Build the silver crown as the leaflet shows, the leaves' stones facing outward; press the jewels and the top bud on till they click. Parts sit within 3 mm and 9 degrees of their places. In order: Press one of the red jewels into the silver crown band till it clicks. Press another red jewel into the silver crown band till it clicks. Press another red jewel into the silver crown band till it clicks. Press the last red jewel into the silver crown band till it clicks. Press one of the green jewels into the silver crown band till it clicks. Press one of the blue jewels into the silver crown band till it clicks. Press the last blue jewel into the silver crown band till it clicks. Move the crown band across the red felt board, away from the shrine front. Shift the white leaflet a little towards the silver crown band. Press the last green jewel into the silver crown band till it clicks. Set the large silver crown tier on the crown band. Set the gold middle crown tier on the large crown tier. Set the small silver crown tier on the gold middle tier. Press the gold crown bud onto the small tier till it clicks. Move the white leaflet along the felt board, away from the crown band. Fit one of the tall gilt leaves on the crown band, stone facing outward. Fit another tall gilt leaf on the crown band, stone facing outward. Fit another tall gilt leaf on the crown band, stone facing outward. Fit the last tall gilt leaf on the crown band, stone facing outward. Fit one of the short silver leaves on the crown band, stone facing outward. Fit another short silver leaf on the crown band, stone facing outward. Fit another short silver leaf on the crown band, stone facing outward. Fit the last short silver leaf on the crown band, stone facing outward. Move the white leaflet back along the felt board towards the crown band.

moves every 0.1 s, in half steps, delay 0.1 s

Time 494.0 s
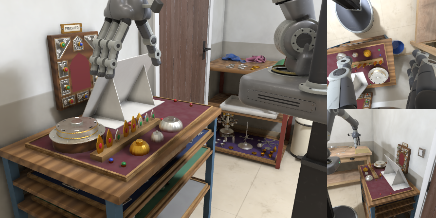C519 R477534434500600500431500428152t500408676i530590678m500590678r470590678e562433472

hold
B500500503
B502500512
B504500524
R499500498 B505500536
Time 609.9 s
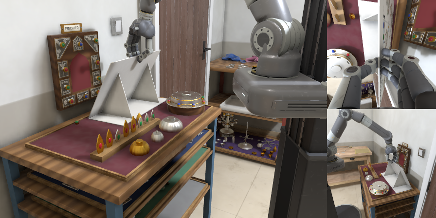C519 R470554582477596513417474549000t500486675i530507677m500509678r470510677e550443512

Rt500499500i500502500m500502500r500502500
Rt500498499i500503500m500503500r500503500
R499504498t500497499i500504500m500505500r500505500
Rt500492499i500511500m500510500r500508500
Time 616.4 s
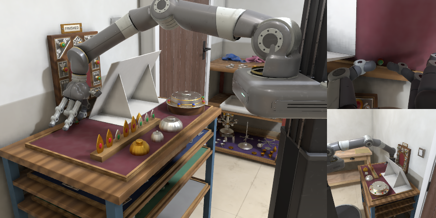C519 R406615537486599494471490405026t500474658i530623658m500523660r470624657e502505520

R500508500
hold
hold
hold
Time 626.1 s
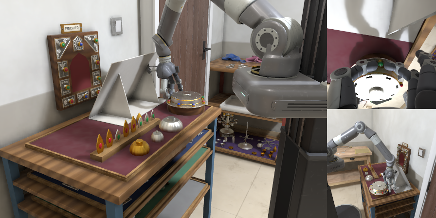C519 R508606594513599501536494593017t500478658i530598675m500518661r470599674e527469527

Ri500519488r500520487
R502502499i500514489r500514490
Ri500509492r500509493
Ri500506495m500500499r500505496
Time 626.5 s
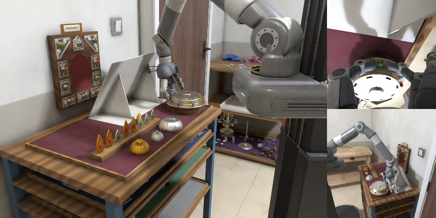C519 R508606594514599501536494593026t500474658i530620661m500523661r470621660e527469527

hold
Rr500501499
hold
R500486500t500492500m500509500
R501462497
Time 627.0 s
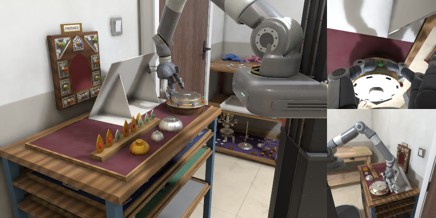C519 R508606594514599501536494593027t500474658i530624657m500523660r470624658e527469527

R510448475500496500500
R524454435499490503500
R535470406500484504500e540426450
R540484394500482504500e543432451
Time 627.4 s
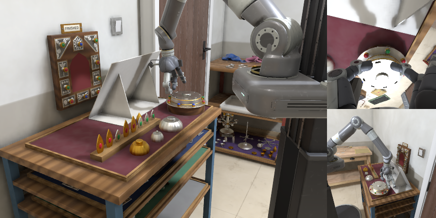C519 R512596585512599502531495595042t500466658i530624657m500532660r470624657e531460521

R541494390497480504500t500499500
R537496387495480504500
R526496388495478504500
R508496386495476504500
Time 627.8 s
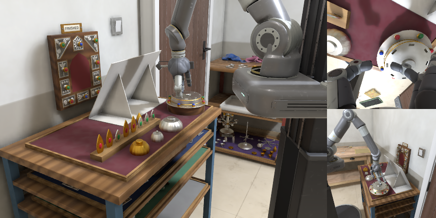C519 R520594560507600503516496599043t500466658i530624657m500532660r470624657e540445509

R482496389495472504500
R457496396494470505500
R446502406494472505500
R446512419494476505500
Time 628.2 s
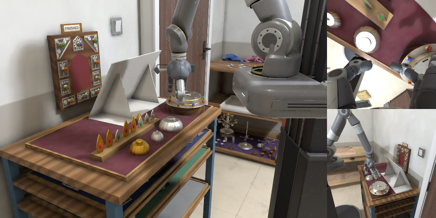C519 R514593536503600501494499600043t500465658i530624657m500532660r470624657e544439499

R457524443495482504500
R477534471496490502500
R491530491
R497516499
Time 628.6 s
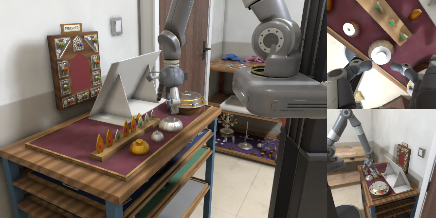C519 R507598525501600499482501598043t500465658i530624657m500532660r470624657e539440497

hold
hold
hold
R500500500
hold
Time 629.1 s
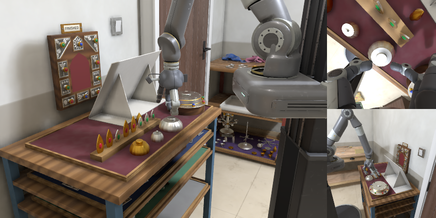C519 R507600525501600499482502598043t500465658i530624657m500532660r470624657e538442499

R500510500
R498520501
R498522501
R501520502
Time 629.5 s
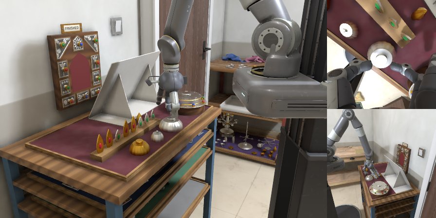C519 R506603525501600498482502598043t500465658i530624657m500532660r470624657e536443500

R500518500
R498514501
R500510500
R502506499
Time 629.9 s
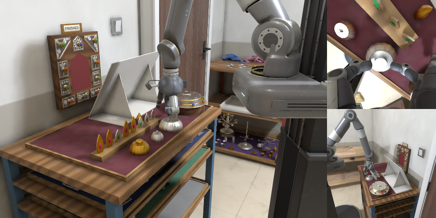C519 R506607525501600498482502598043t500465658i530624657m500532660r470624657e534446502

R502504499
hold
hold
hold
Rt500506500m500495500
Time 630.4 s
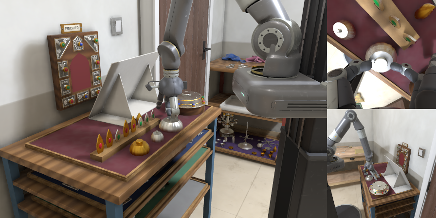C519 R507608525501600498482502598043t500465658i530624657m500532660r470624657e533446503

hold
Rt500506500m500495500
Rt500504500m500495500
Rt500503500m500495500
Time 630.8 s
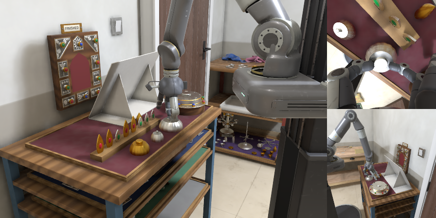C519 R507608525501600498482502598033t500471658i530624657m500527660r470624657e533446503

Rt500498500m500495500
Rt500500499m500496499
Rt500501499i500498502m500496498r500497503
Rt500504499i500497503m500495498r500495504
Rt500504499
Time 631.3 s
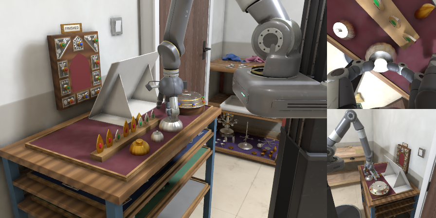C519 R507608525501600498482502598029t500471658i530624658m500523660r470623658e533446503

R500500500i500497502
Rr500497502
Ri500498501
Ri500497502r500498502
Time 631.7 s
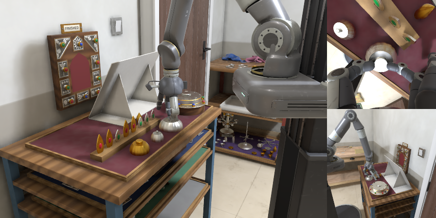C519 R507607525501600498482502598028t500472658i530619661m500523660r470618662e533446503

hold
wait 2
R500478500
R501454502
R507430514t500504499i500499501m500495498r500499500
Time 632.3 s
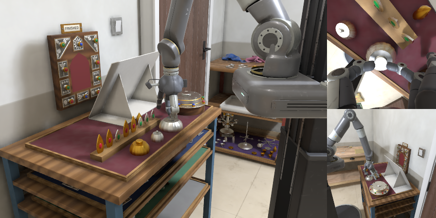C519 R506604525501600498482502598024t500473657i530617663m500521659r470617664e534445502

R511418532t500504499i500498502m500495499r500499501
R518430556498498501500t500502501i500508494m500499502r500509493
R515466546t500504501m500498502
R507492519t500504501m500497502
